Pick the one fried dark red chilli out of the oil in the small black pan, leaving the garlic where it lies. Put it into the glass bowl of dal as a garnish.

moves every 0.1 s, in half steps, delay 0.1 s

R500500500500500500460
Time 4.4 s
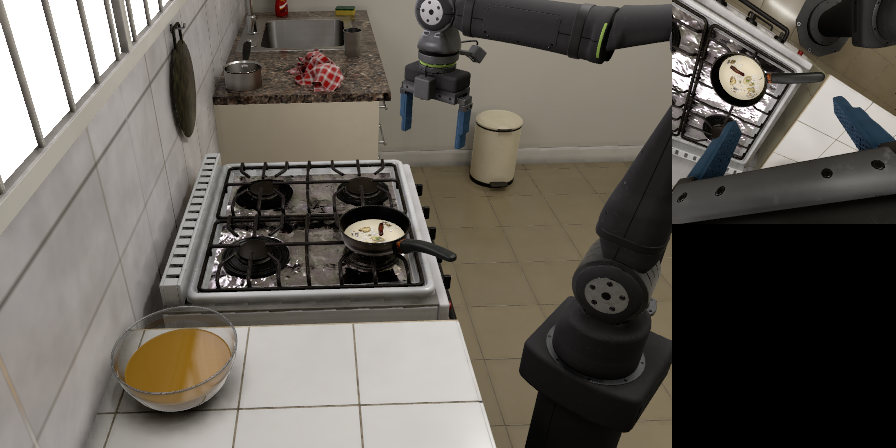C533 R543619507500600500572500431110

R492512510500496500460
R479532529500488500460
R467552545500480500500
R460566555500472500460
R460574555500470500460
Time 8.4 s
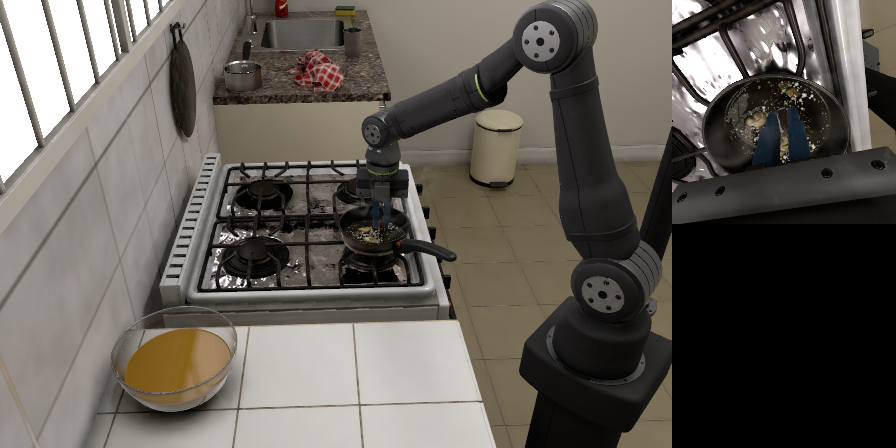C533 R524684536500600500600500492010

R500422500
R500424500
R500438500500500500500
R500464500
hold
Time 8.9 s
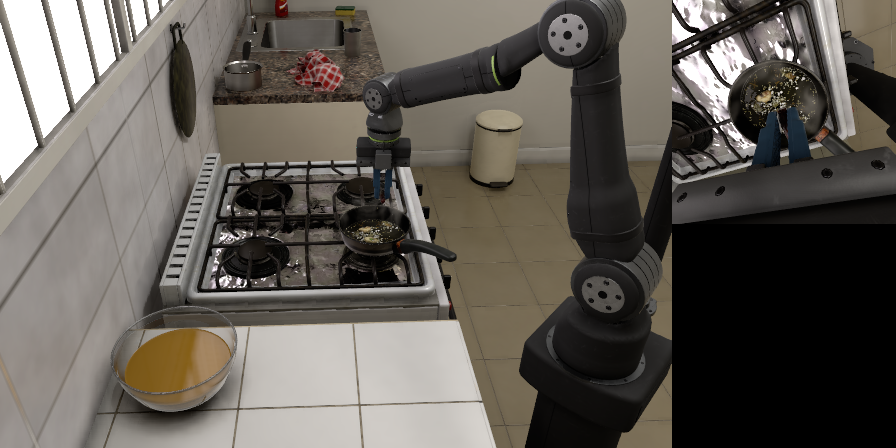C533 R524666536500600500600500492010

hold
hold
hold
hold
hold
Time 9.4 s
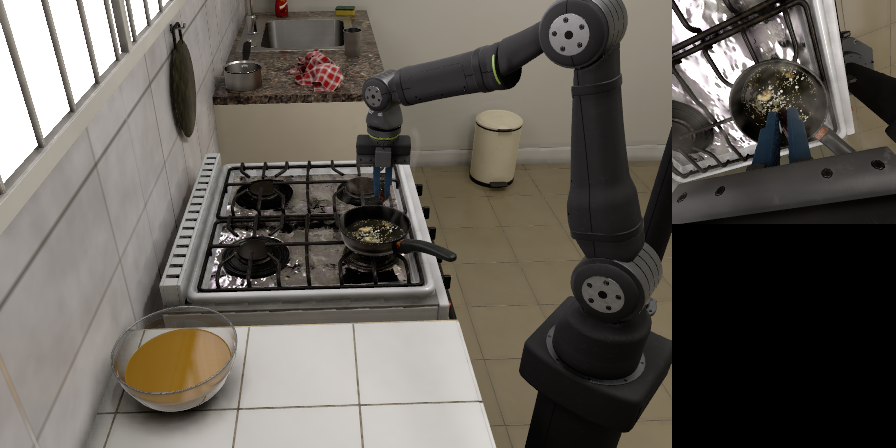C533 R523666536500600500600500492010

hold
hold
R479496477
R458492451
R442490430
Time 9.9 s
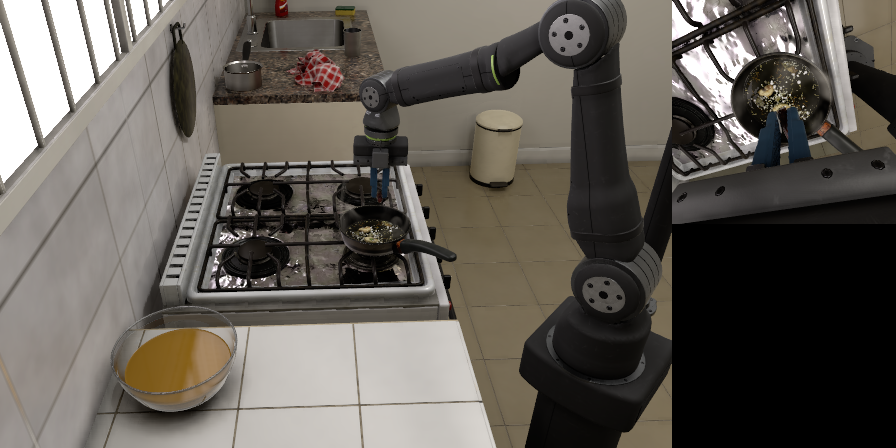C533 R520665532500600500600500492010

R433492422
R425494414
R427498418
R427500416
R429500418
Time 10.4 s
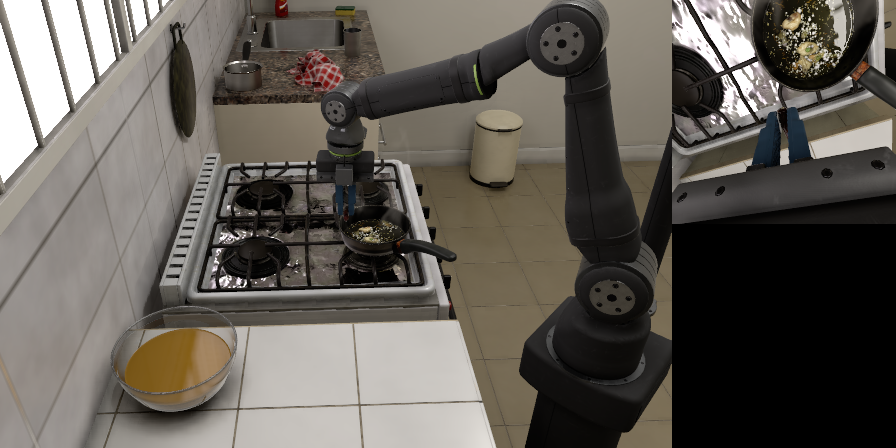C533 R502664512501600500600500492010

R427502414
R429504418
R429506416
R429506418
R429506418
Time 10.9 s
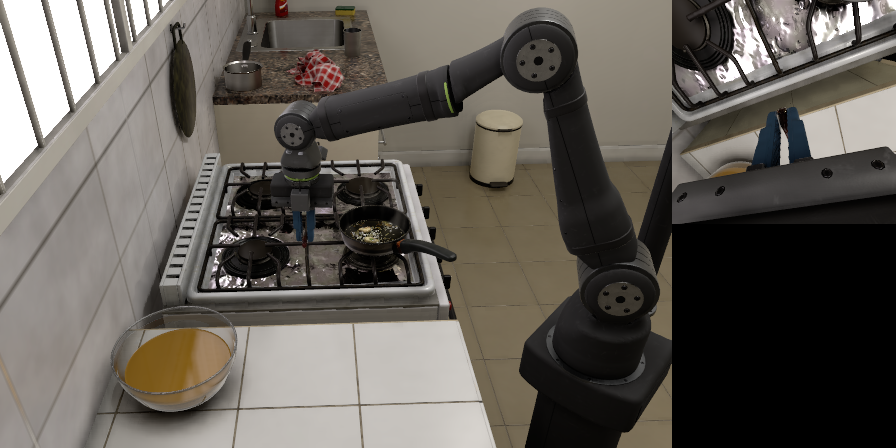C533 R482664489501600500600499492010

R429506418
R427506416
R427506416
R429504418
R431504418
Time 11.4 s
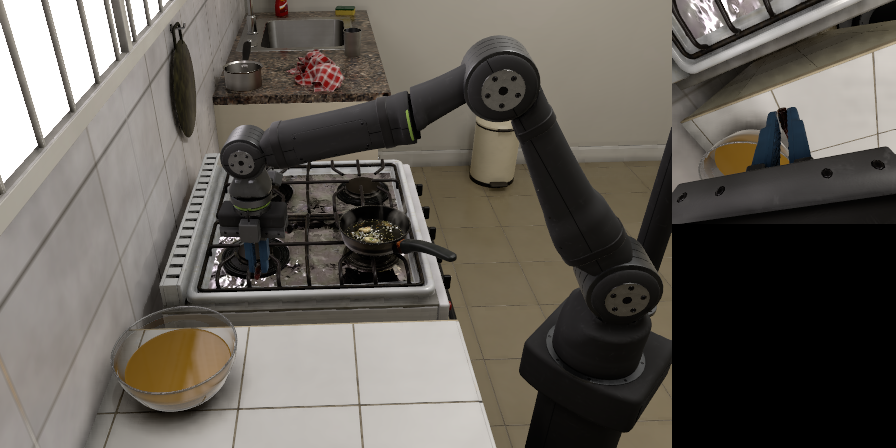C533 R462666467501600500600499492010

R427506416
R429506418
R429508418
R431516420
R436538428
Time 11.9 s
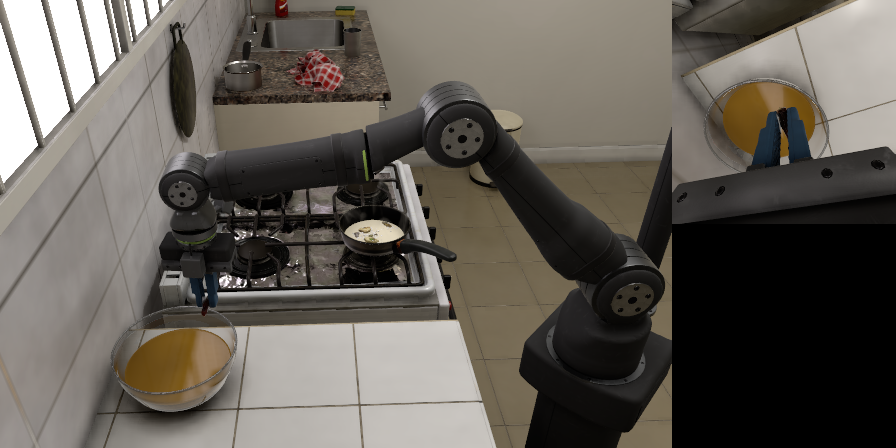C533 R444667447501600500600499492010

R446560438
R465572457
R481570479
R492554492
R498534496
